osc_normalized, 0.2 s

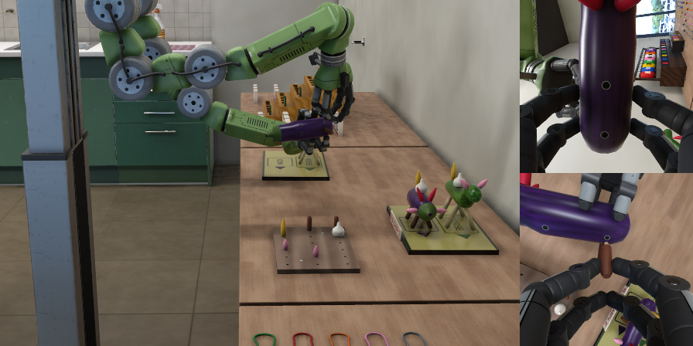R 599 -125 277, 7 36 -93, 84 48 25, 6, tips 19 -10 147, 18 11 147, -18 5 145, -18 -5 146. L 567 -60 229, 16 -93 33, 16 -31 -94, 43, tips 19 29 146, 18 -30 146, -18 -30 146, -18 29 146. Base. Camera 357 -1936 646, 3 96 -27, 100 -3 0

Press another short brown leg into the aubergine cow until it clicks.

[0.003, 0.000, -0.007, 0.000, 0.000, 0.000, 1.00, 0.000, 0.000, 0.000, 0.000, 0.000, 0.000, 0.000, 0.000, 0.000, 0.000, 0.000, 0.000, 0.000, 0.000, 0.000, 0.000, 0.000, 0.000, 0.56, 0.000, 0.000, 0.000, 0.000, 0.000, 0.000, 0.000, 0.000, 0.000, 0.000, 0.000, 0.000, 0.000, 0.000, 0.000]
